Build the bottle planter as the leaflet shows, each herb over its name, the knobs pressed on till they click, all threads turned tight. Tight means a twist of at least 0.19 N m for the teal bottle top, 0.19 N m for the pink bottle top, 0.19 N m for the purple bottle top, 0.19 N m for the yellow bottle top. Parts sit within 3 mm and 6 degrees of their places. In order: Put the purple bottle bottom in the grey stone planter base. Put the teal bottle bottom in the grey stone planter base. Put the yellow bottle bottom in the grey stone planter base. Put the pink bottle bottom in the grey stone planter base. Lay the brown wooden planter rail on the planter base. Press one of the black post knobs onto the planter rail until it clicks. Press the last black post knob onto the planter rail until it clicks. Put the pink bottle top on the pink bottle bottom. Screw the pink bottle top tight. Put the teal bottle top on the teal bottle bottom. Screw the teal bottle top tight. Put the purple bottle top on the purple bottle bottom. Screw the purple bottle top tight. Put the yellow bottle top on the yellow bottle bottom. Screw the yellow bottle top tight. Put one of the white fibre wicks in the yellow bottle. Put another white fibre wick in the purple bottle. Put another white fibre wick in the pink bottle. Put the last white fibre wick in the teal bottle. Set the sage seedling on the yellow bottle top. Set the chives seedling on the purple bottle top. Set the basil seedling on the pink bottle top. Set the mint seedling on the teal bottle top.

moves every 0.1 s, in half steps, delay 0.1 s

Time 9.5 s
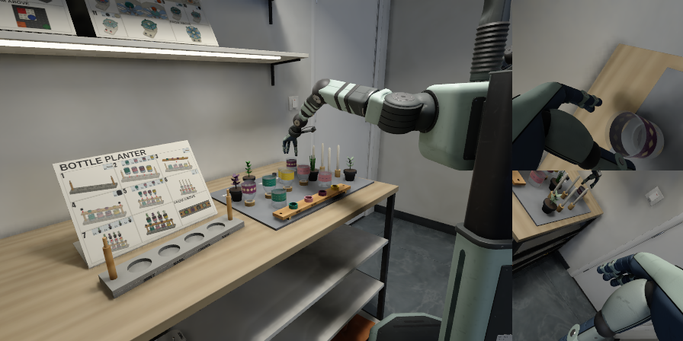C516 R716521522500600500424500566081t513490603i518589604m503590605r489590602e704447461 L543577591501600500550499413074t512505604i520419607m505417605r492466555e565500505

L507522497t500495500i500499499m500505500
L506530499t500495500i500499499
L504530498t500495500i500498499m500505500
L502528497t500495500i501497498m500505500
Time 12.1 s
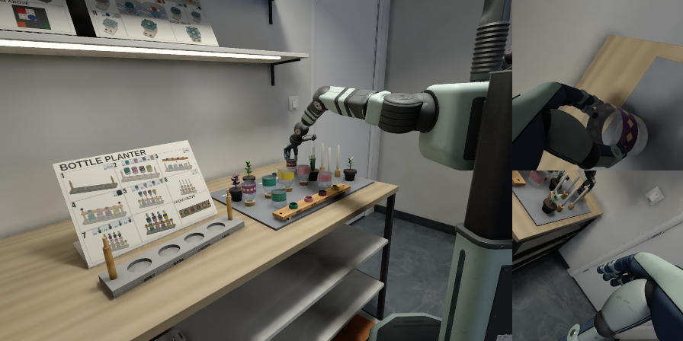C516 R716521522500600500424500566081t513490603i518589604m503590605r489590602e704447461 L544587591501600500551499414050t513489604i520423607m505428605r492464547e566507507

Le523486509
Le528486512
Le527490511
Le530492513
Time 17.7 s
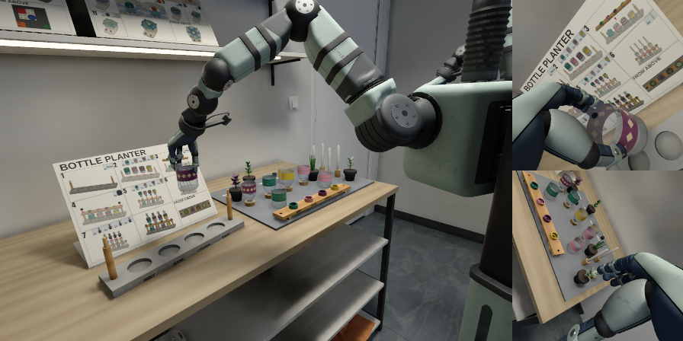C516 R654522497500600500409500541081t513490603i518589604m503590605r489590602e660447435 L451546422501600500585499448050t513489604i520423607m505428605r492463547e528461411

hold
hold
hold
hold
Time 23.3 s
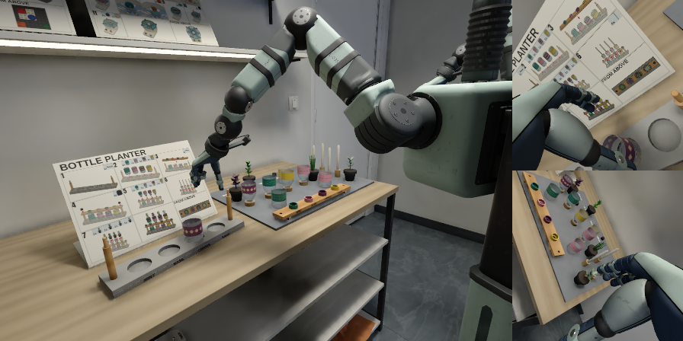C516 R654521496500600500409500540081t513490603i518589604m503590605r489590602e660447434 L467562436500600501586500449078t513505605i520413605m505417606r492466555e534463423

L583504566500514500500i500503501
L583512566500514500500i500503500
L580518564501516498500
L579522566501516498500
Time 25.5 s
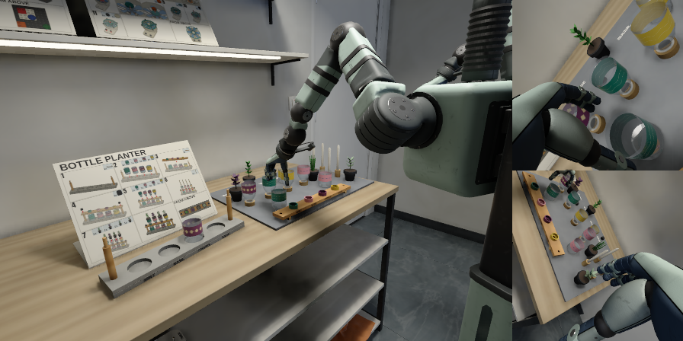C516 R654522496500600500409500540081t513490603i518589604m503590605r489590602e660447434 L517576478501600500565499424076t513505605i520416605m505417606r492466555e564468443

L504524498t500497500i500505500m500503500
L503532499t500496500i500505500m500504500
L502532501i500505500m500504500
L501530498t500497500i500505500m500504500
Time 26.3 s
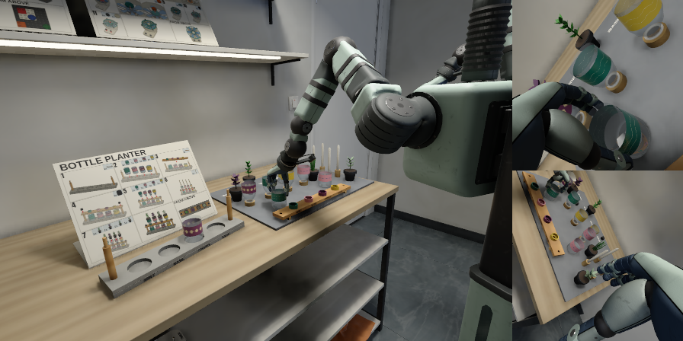C516 R654522496500600500409500540081t513490603i518589604m503590605r489590602e660447434 L517587478501600501564500423061t513499605i520427605m505424606r492466555e561476449

Lt499497500i500505500m500505500
Lt500497500i500505500m500505500
Li500505500m500505500
Lt500502500i500499500m500505500
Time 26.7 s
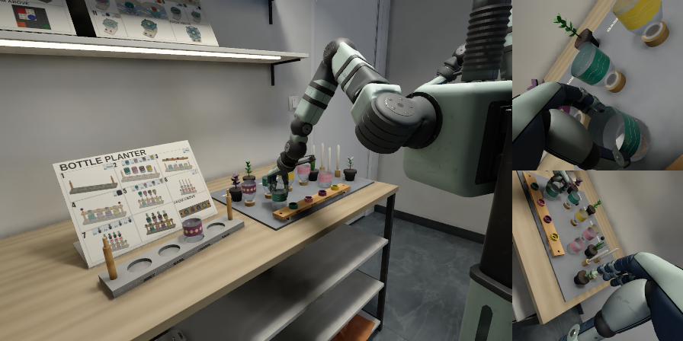C516 R654522496500600500409500540081t513490603i518589604m503590605r489590602e660447434 L518587478501600501564500423052t512496605i520432605m505430606r492466555e561476449

Li500499500m500505500
Lt500497500i500502500m500501499
Lt501489500i500505500m500502499r500500498
Lt501483499i500508499m500505498
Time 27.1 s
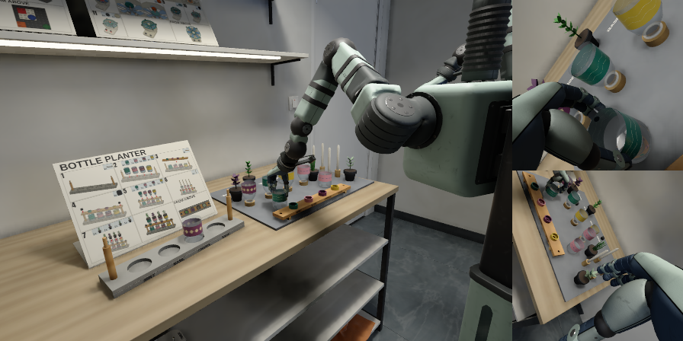C516 R654521496500600500409500540081t513490603i518589604m503590605r489590602e660447434 L518587478501600501564500423052t512498605i520433605m505434606r492466555e561476449

Lr500500497
Lt500485499i499509499m500508498
Lr500500498
Lr500500498
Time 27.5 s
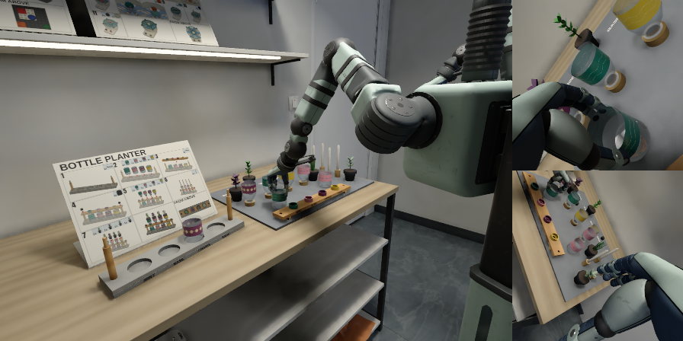C516 R654522496500600500409500540081t513490603i518589604m503590605r489590602e660447434 L518587478501600501564500423047t513494605i520434605m505434605r492466552e561476449

Lt501486499r500500498
hold
Lm500507499r500500498
hold
L499494497500498500500
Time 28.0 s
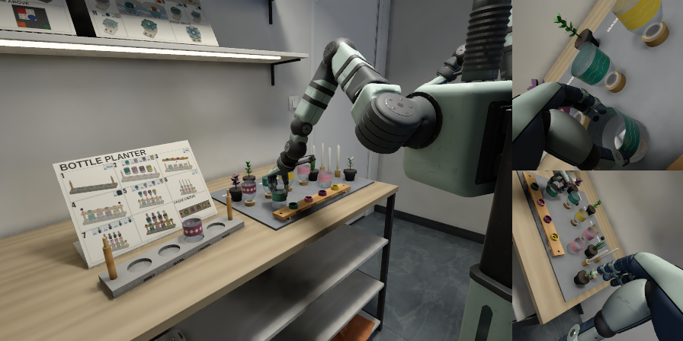C516 R654522496500600500409500540081t513490603i518589604m503590605r489590602e660447434 L518587478501600501564500423047t512494605i520435605m505434605r492466549e561476449

L499466494500494500500i499507499r500499499
L496436488500492500500e504444455
L487420469500486500500e498430438
L476422450500482500500
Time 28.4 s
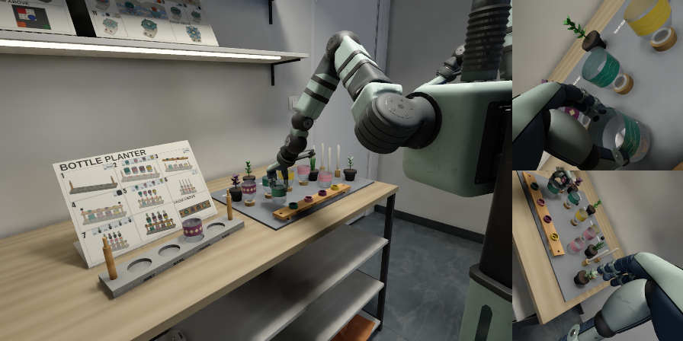C516 R654522497500600500409500540081t513490603i518589604m503590605r489590602e660447434 L517581477500600500567500426047t512494605i520435605m505434605r492466548e562470445

L460432434500480500500r500499499
L450448425498480499500e488464453
L440462421498480499500e477474460
L433468420500480500500e463478458
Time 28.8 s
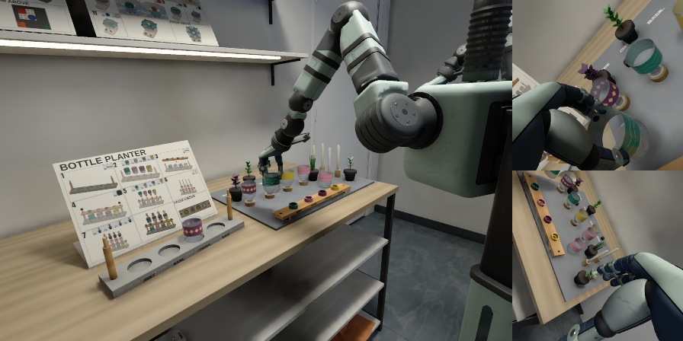C516 R654521496500600500409500540081t513490603i518589604m503590605r489590602e660447434 L509566464501600500577500436047t513494605i520435605m505434605r492465547e561459432

L429476420500480500500e454484457
L426480420500480500500
L424484424500478500500
L423488425500478500500
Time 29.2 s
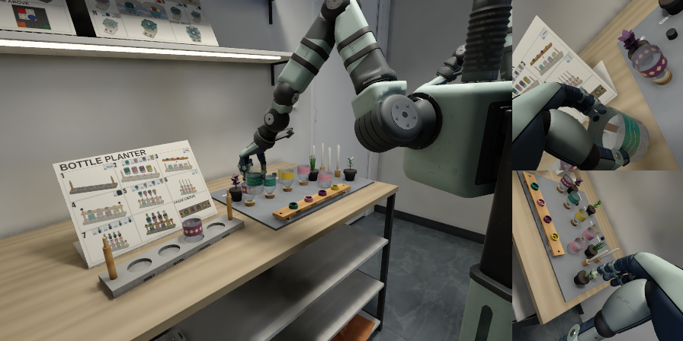C516 R654522496500600500409500540081t513490603i518589604m503590605r489590602e660447434 L494561447501600501586499449047t513494605i520435605m505434605r492464547e552455422

L422492427499480502500
L419494430499480502500
L418496432500480500500e450516488
L418496432500480500500
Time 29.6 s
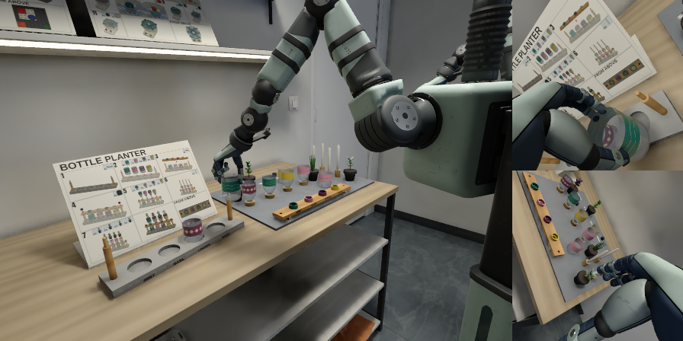C516 R654521496500600500409500540081t513490603i518589604m503590605r489590602e660447434 L476559432501600501593500463047t513494605i520435605m505434605r492464547e540455415

L415500432499480502500
L417502434500480500500
L415506432500478500500
L416508435501478503500
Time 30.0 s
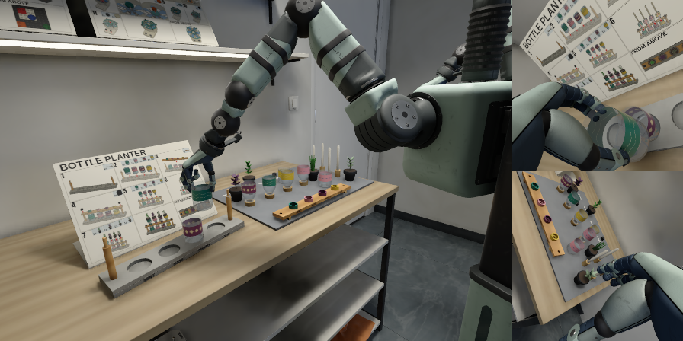C516 R654521496500600500409500540081t513490603i518589604m503590605r489590602e660447434 L455559416501600501598499479047t512494605i520435605m505434605r492464547e526461409

L416514435501478503500
L419520437500480500500
L421530439500480500500
L426538442499480502500
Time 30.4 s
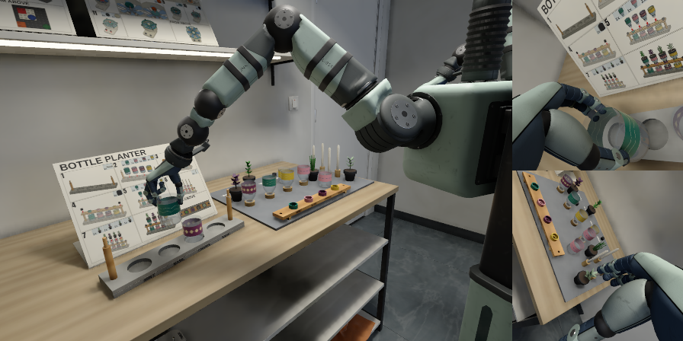C516 R654521496500600500409500540081t513490603i518589604m503590605r489590602e660447434 L438563404501600501600499493047t513494605i520435605m505434605r492464547e516468404

L437552450499480502500
L452564460499482502500
L470566472499484502500
L487554487501488503500
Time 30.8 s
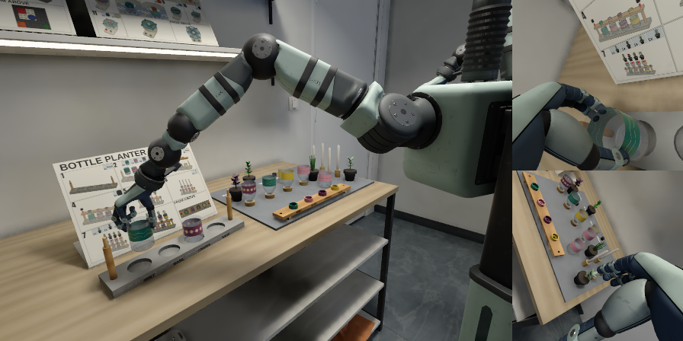C516 R654521496500600500409500540081t513490603i518589604m503590605r489590602e660447435 L423576392501600500600499510047t512494605i520435605m505434605r492464547e503486399

L499530494502492501500
hold
L504498501
hold
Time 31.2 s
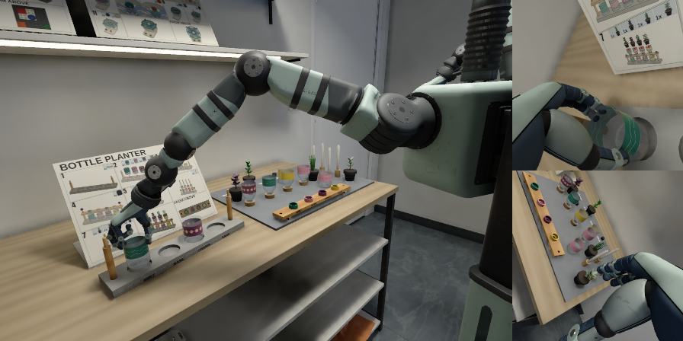C516 R654521496500600500409500540081t513490603i518589604m503590605r489590602e660447435 L422582392501600501599499514047t513494605i520435605m505434605r492464547e501489399

hold
hold
hold
L506498499
hold
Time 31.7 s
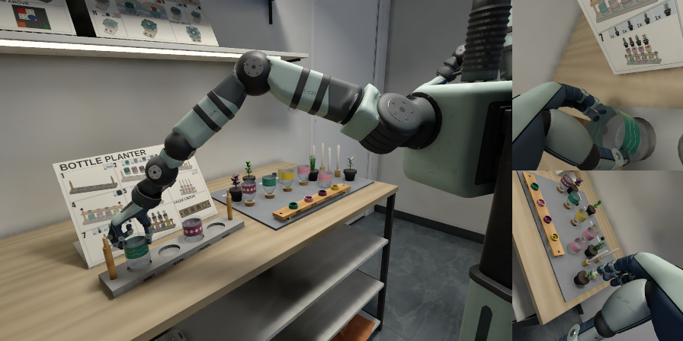C516 R654521496500600500409500540081t513490603i518589604m503590605r489590602e660447435 L422582392501600501599499514047t513494605i520435605m505434605r492464547e501489399

hold
hold
L500500500501500503500
L497502501502500504500
L500506500
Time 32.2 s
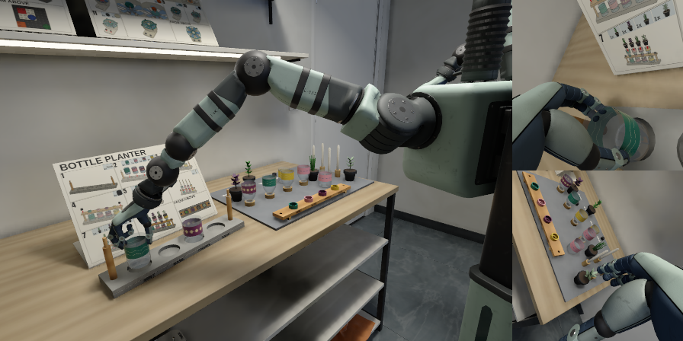C516 R654521496500600500409500540081t513490603i518589604m503590605r489590602e660447435 L422582392499600501599500514047t513494605i520435605m505434605r492464547e501489399

L500508500502500501500
L501508498
L503506499
L503506499
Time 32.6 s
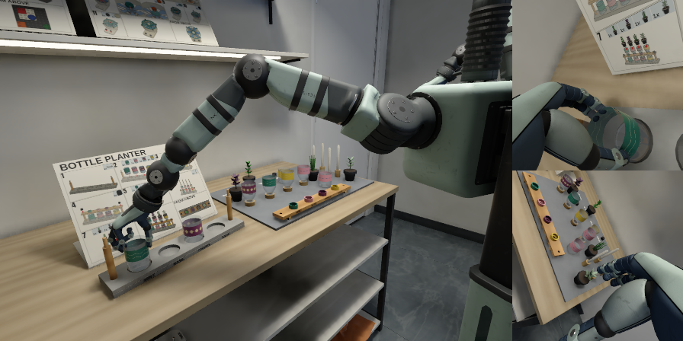C516 R654521496500600500409500540081t513490603i518589604m503590605r489590602e660447435 L421585392499600502599501514047t512494605i520435605m505434605r492464547e501490398

L503508499
L501508498
L501506498
L503504499
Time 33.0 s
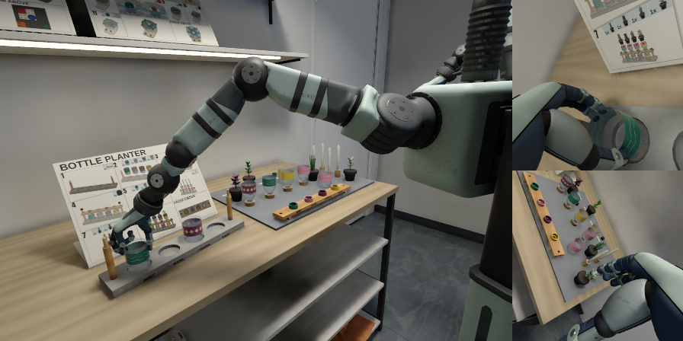C516 R654521496500600500409500540081t513490603i518589604m503590605r489590602e660447435 L421587392499600502599501514047t513494605i520435605m505434605r492464547e500492398

hold
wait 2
Lt501493500i500504500m500503500
L503500499500502500500t500499500i500500501m500500501
Lt500501500i500499500m500499500
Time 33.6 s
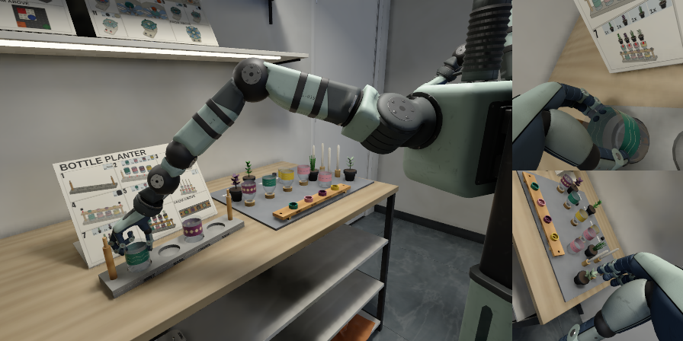C516 R654521496500600500409500540081t513490603i518589604m503590605r489590602e660447435 L421587392499600502599501514048t513495604i520435606m505434605r492464547e500492398

L503500499500498500500
Lt500501500i500499499m500499499
Li500499500m500499500
Lt500504500i500495500m500495500
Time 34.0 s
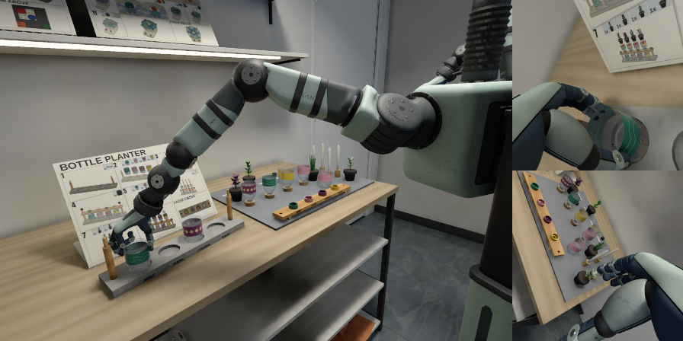C516 R654521496500600500409500540081t513490603i518589604m503590605r489590602e660447435 L421587392499600502599501515052t512497604i520433605m505432605r492464547e500492398

Lt500507500i500488500m500489500r500501504
Lt500507500i500488500m500488500
Lt500504500m500492500r500501505
Lt501500500r500501505
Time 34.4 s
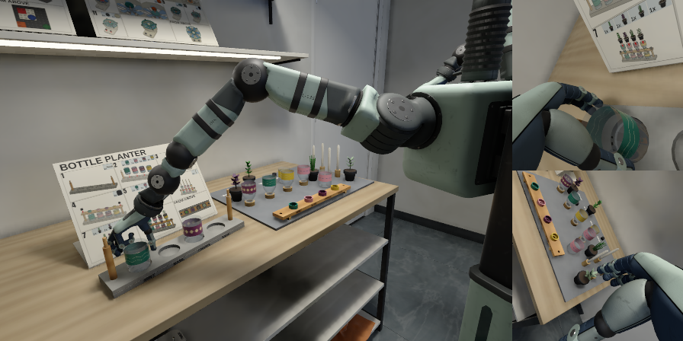C516 R654521496500600500409500540081t513490603i518589604m503590605r489590602e660447435 L421587392499600502599501515072t512505604i520420606m505420605r492466551e500492398

L503484499t500501500i500496500m500496500
L503452499500502500500
L506422502500506500500t500501500
L514404512500514500500
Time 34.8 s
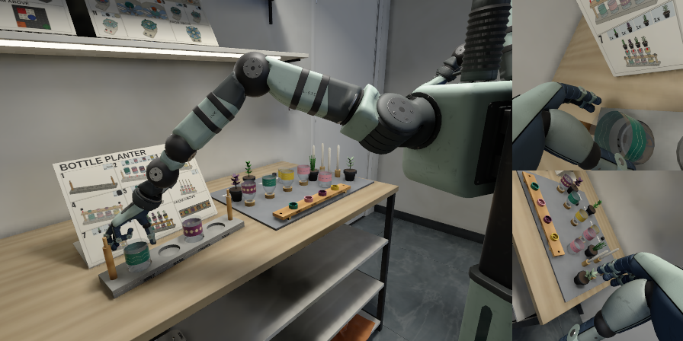C516 R653521496500600500409500540081t513490603i518589604m503590605r489590602e660447435 L421581393499600502599501514076t512505604i520416606m505417605r492466555e501489399

L524404526500518500500
L534412545500520500500
L544430559501520498500
L551446571501520498500
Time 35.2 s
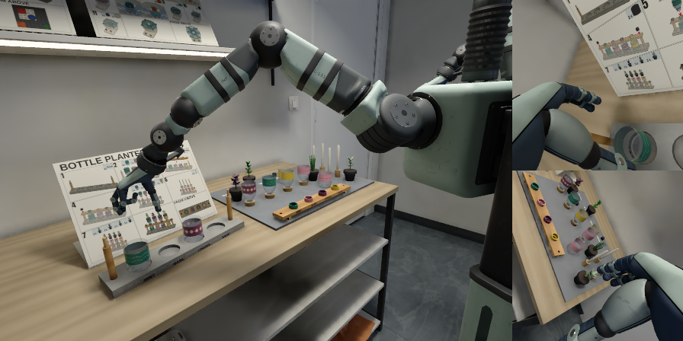C516 R654521496500600500409500540081t513490603i518589604m503590605r489590602e660447435 L428560402499600503600501498076t513505604i520416606m505416605r492466555e512472402

L556460577500520500500
L558470581500520500500
L562478583500520500500
L561486585500520500500
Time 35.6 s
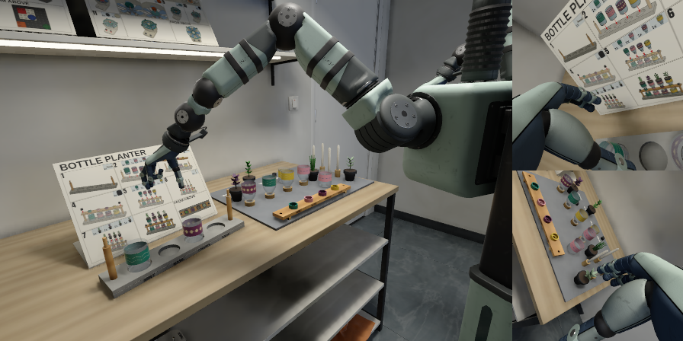C516 R654521496500600500409500540081t513490603i518589604m503590605r489590602e660447435 L439554417499600503599501485076t513505604i520416606m505416605r492466555e520466408

L561492585498520499500
L562498583499520497500
L562500586501520498500
L562500586500520500500
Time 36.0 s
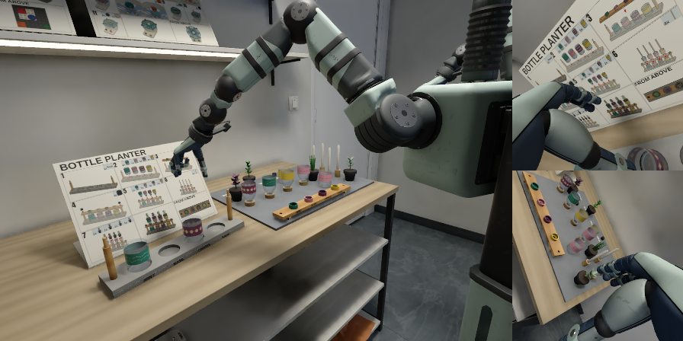C516 R654521496500600500409500540081t513490603i518589604m503590605r489590602e660447434 L452553436501600502595500470076t513505604i520416606m505416605r492466555e529461415

L562502586500520500500
L562506583500520500500
L562508586500522500500
L561510585500520500500
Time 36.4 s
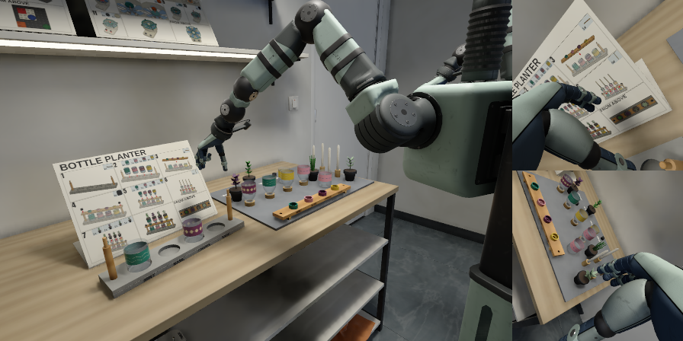C516 R654521496500600500409500540081t513490603i518589604m503590605r489590602e660447434 L467554457501600501589500454076t513505604i520416606m505416605r492466555e539461425

L560510582500520500500
L562510583500520500500
L560510582500520500500
L559512584500520500500
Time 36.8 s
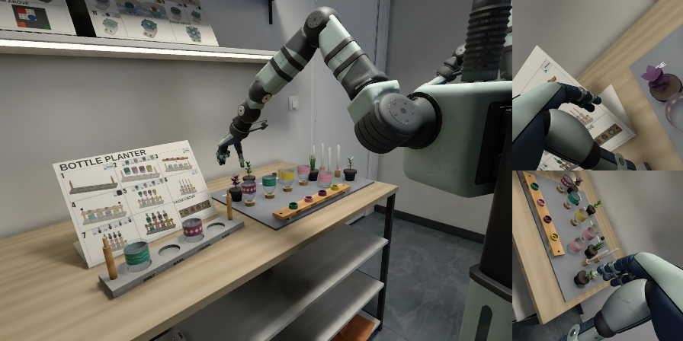C516 R654521496500600500409500540081t513490603i518589604m503590605r489590602e660447434 L479557473501600501582500443076t513505604i520416606m505416605r492466555e544462431

L559514584501520498500
L562516583501520498500
L560514582502520501500
L560514582502520501500
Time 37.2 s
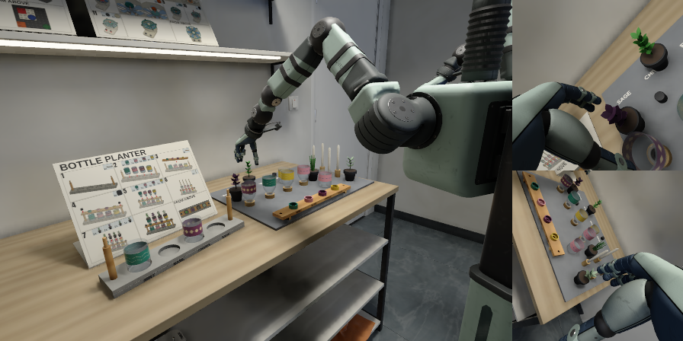C516 R654521496500600500409500540081t513490603i518589604m503590605r489590602e660447434 L492560492501600500572499431076t513505604i520416606m505416605r492466555e550466438

L560516582500520500500
L559516584500520500500
L559516584500520500500
L560516582500520500500
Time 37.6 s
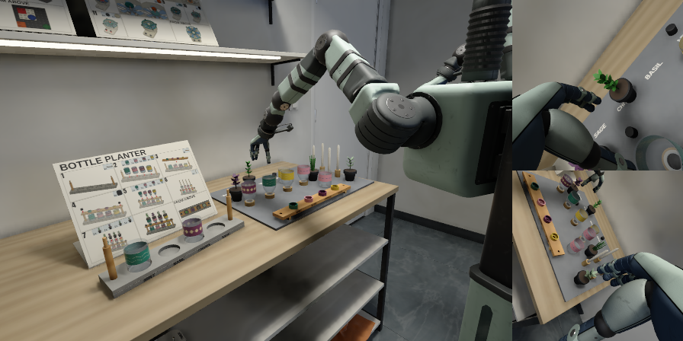C516 R654522496500600500409500540081t513490603i518589604m503590605r489590602e660447434 L506564513501600500560499420076t513505604i520416606m505416605r492466555e555474447

L560518582500522500500
L558518581502520501500
L558520581502520501500
L558522581500520500500
